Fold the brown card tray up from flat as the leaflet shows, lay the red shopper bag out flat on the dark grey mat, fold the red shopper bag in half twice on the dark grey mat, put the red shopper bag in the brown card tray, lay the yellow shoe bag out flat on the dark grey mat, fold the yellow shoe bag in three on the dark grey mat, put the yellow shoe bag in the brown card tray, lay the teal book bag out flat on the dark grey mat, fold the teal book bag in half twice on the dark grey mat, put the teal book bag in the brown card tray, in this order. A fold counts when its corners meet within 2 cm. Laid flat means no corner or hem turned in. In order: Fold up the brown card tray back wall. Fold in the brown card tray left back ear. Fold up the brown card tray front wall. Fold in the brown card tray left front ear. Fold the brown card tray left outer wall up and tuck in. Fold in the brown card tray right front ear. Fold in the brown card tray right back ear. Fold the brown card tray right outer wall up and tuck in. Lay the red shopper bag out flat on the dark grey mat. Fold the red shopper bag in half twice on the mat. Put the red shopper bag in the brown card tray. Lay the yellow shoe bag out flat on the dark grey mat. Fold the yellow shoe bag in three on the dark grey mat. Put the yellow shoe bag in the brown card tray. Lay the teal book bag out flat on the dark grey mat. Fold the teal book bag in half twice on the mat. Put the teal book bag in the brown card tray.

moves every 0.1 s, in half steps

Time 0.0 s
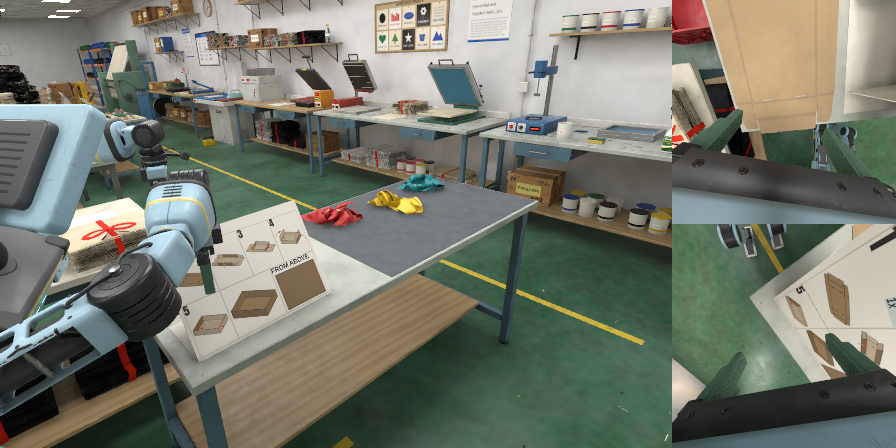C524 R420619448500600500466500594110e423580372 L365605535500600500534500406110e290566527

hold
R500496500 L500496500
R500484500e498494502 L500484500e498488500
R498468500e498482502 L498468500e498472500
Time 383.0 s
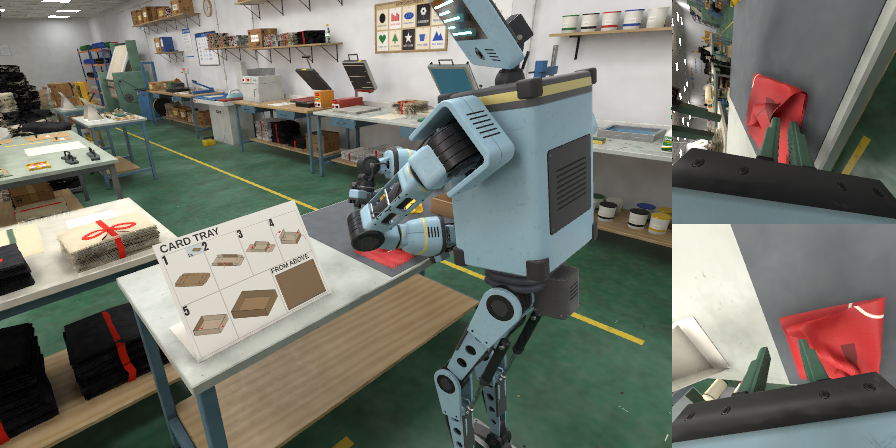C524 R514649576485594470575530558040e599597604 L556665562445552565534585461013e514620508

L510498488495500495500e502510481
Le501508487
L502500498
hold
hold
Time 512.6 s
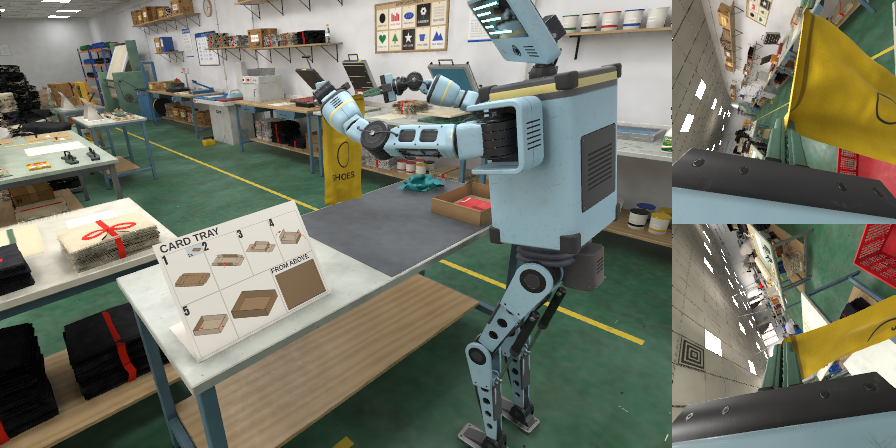C524 R527549701405521521517597480002e646561658 L486548667494521598517597481002e530568555

hold
hold
hold
hold
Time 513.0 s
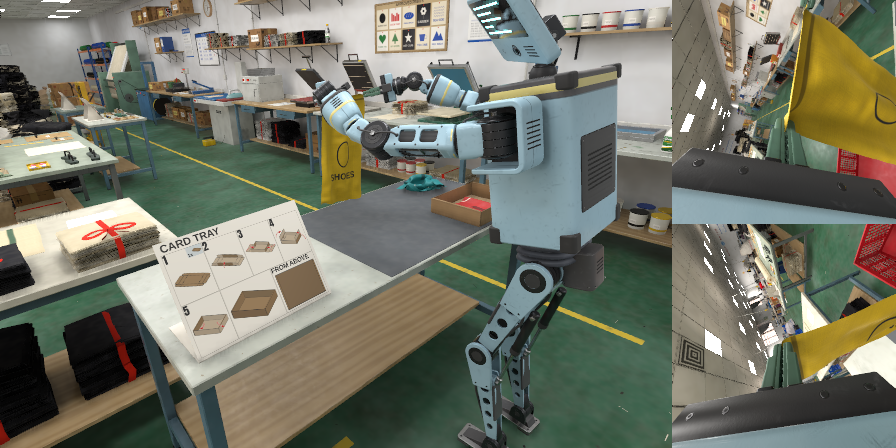C524 R527549701405521521517597480002e646561658 L486548667494521598517597481002e530568555

hold
hold
hold
hold
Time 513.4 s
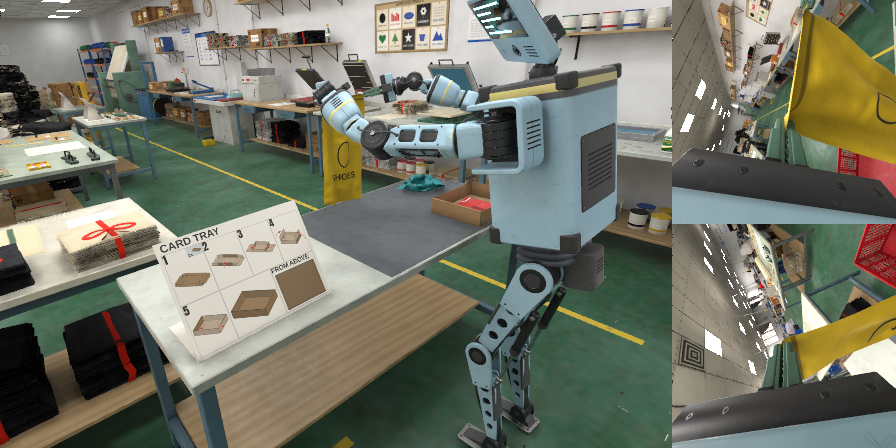C524 R527549701405521521517597480002e646561658 L486548667494521598517597481002e530568555

hold
hold
hold
R520534477490500492500 L522534477490502492500
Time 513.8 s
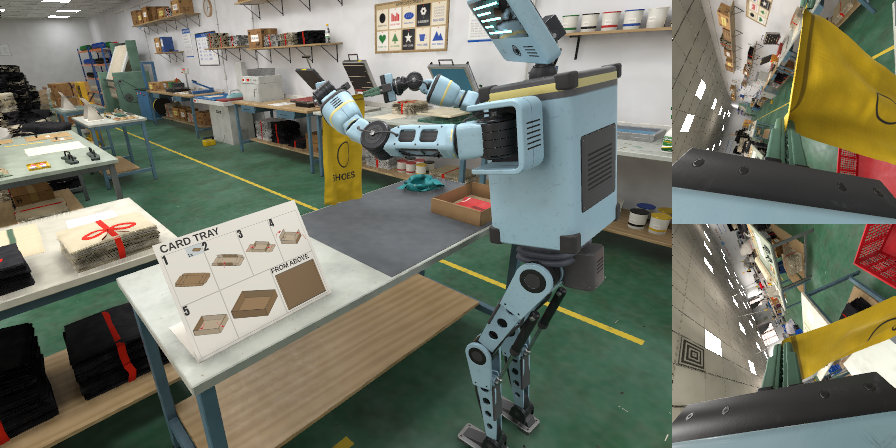C524 R527549701405521521517597480002e646561658 L486548667494521598517597481002e530568555

R537570453482498483500 L542570455480502484500
R546586446479496480500 L550586445477502480500
R545580444477496480500 L552578446477504478500
R545584442477496478500 L552582446475506477500
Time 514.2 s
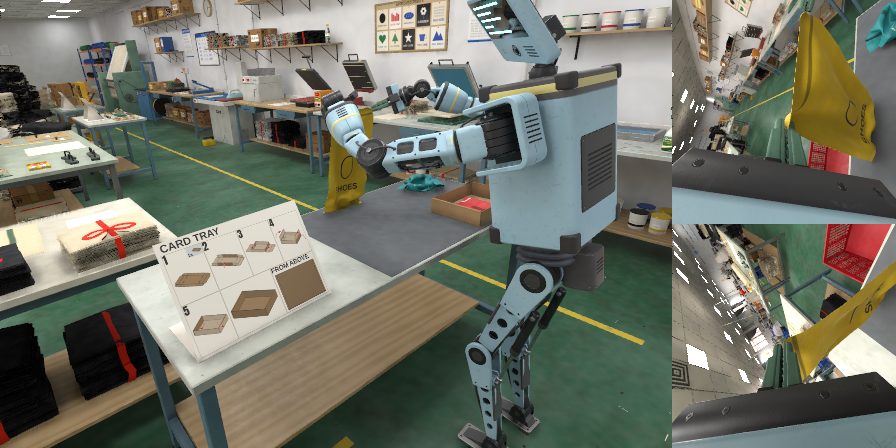C524 R536565691408536516530590467002e657570664 L496564657499536593529589466002e525580543

R545586442477496478500 L550584447475504477500
R545582444479496478500 L550582447476504481500
R547582441481496479500 L552582444476504483500
R547580441484498481500 L552580444478502484500
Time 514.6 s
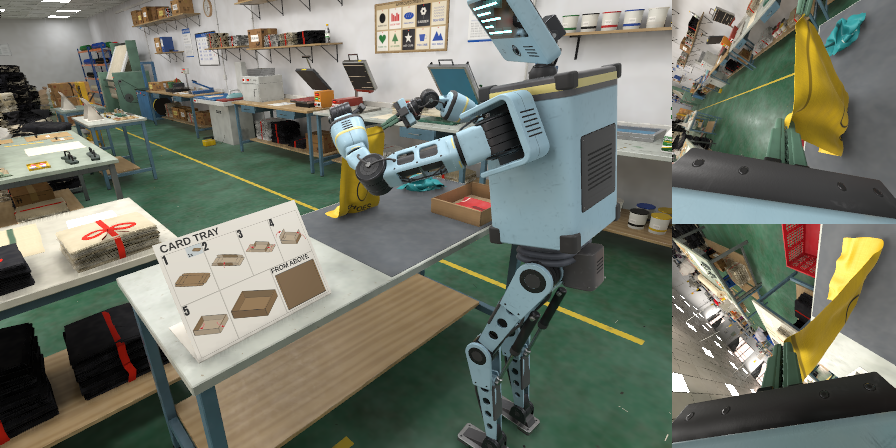C524 R544581680414550508542579456002e666578666 L505580646507550586540578452002e524589532

R547580441488498482500 L552578444479500488500
R549578441492498483500e538526504 L551576442482498492500
R549576441496498482500 L551576440482498493500
R549574441497498484500 L551574440482498493500e502520440
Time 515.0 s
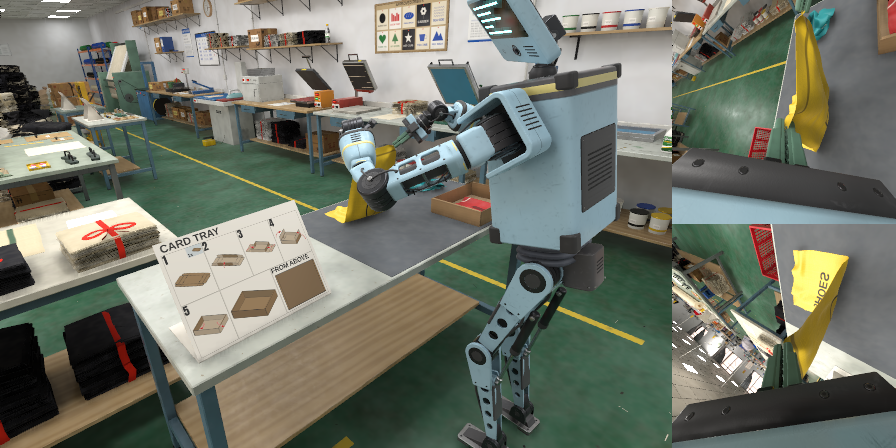C524 R556600665422562503553569451002e674585667 L517599632510562577546566441002e524596520

R549574441497500484500 L549574443482498493500
R549576443497500484500 L551574442484498493500
R549574441496498482500 L551574440483498495500
R549574441496498480500e520520496 L551572440481498496500
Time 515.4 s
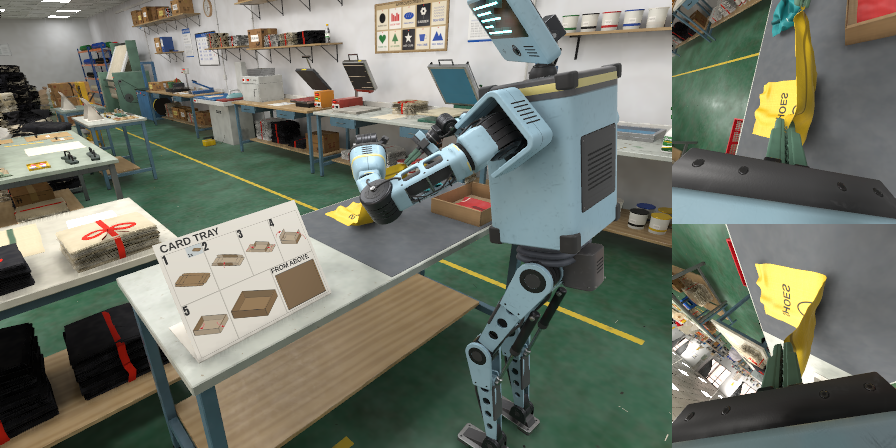C524 R567617652430571501561561450002e681592666 L528616619511571569550556434002e526600507

R549570441498498480500 L551572442479498496500
R551572440497496476500 L553574440475498497500
R551572440499496474500 L553570440473498497500
R551572438499496474500 L552570438473496497500
